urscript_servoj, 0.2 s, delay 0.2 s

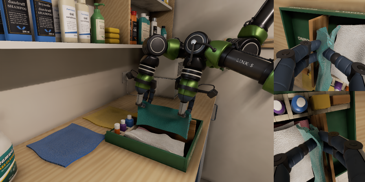R joints -37 25 73 5 -81 129, 550 74 155, 13 -43 -89, -13 -90 41, 2, tips 0 -12 143, 12 5 147, -12 10 145. L joints -21 -12 119 -17 -105 -77, 387 85 154, 8 -43 -90, 11 90 -42, 0, tips 0 12 144, 12 -4 146, -12 -6 145. Torso joints 832. Base. Camera 300 656 386, 43 -86 -27, -89 -45 2
servoj([-0.6488, 0.4407, 1.2792, 0.0888, -1.4103, 2.2590]) # right
rq_move(250) # right
set_thumb([0.000, -0.012, 0.143]) # right
set_index([0.012, 0.005, 0.147]) # right
set_middle([-0.012, 0.010, 0.145]) # right
servoj([-0.3587, -0.2061, 2.0817, -0.2946, -1.8263, -1.3436]) # left
rq_move(254) # left
set_thumb([0.000, 0.012, 0.144]) # left
set_index([0.012, -0.004, 0.146]) # left
set_middle([-0.012, -0.006, 0.145]) # left
set_torso([0.832])
set_base([0.000, 0.000, 0.0000])

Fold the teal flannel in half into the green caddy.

servoj([-0.6457, 0.4394, 1.2789, 0.0899, -1.4089, 2.2555]) # right
rq_move(255) # right
set_thumb([0.000, -0.003, 0.140]) # right
set_index([0.012, -0.006, 0.142]) # right
set_middle([-0.012, 0.006, 0.142]) # right
servoj([-0.3657, -0.2009, 2.0756, -0.2956, -1.8277, -1.3360]) # left
rq_move(255) # left
set_thumb([0.000, 0.003, 0.140]) # left
set_index([0.012, 0.005, 0.142]) # left
set_middle([-0.012, 0.001, 0.142]) # left
set_base([0.000, 0.000, -0.0004])
